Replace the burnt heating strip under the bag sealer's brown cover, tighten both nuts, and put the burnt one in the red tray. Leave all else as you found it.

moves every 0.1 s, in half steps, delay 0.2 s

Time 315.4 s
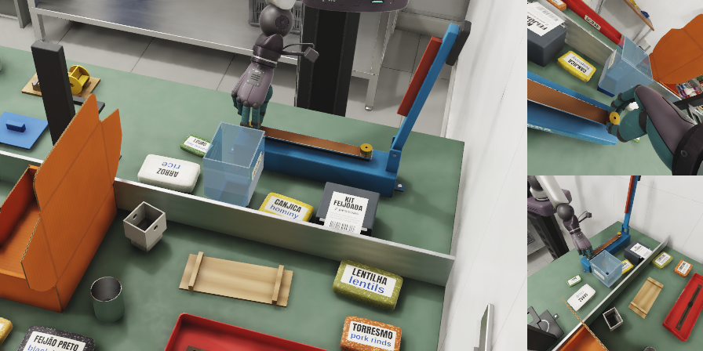C545 R504782577499600498452498412018t514530624i524561625m506565625r490543556l478542551e530658650

hold
hold
hold
Rt501508498i499497499m500494498
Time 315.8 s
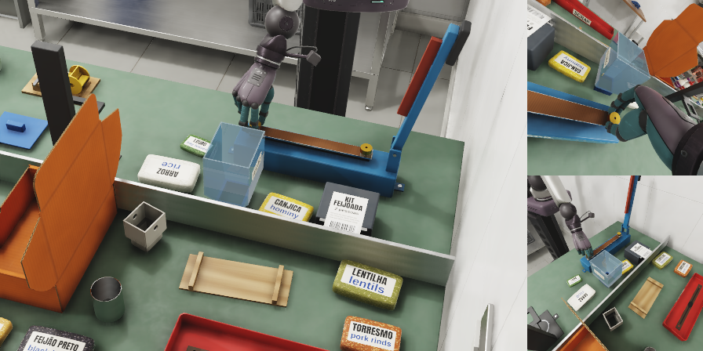C545 R504782576499600498447498415017t517531624i524561625m506566626r490543556l478542551e532657649

Rt499500500i500501500m500499500
Rt500498500i500502500m500502500
Rt500496500i500504500m500504500
Rt500490500i500511500m500510500r500499502l500499501
Rt499484499i500519499m500513499r500497503l500499504
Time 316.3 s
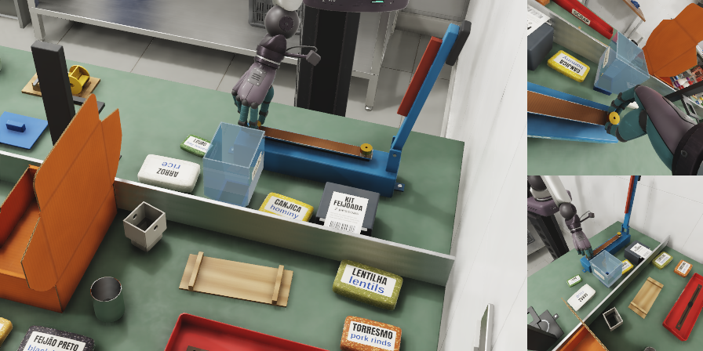C545 R503782577499600498446498416023t517528625i524564625m507568626r490543556l478542551e532657649

Rt499488500i499515500m500509500r500498506l500499503
Rt499494500i499507500m500504500r500499504l501499505
Ri500500501l500500503
Ri500498500r500500502l500500503
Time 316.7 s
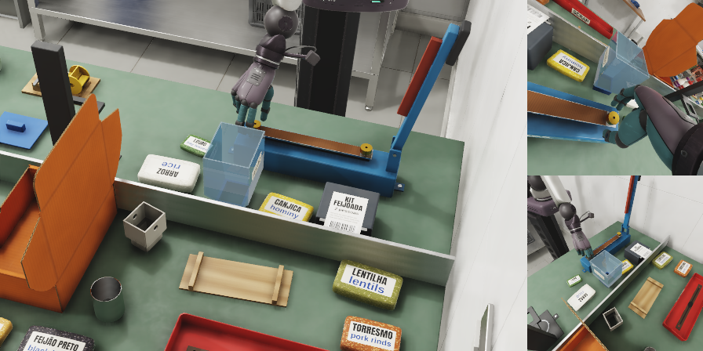C545 R503782577499600498447498415051t516514624i524581625m507580626r490540561l478540555e532657649

R501490503r500500502l500500502
R501474503r500500502
R501452503r500500502
R501430503502500501500r500500502
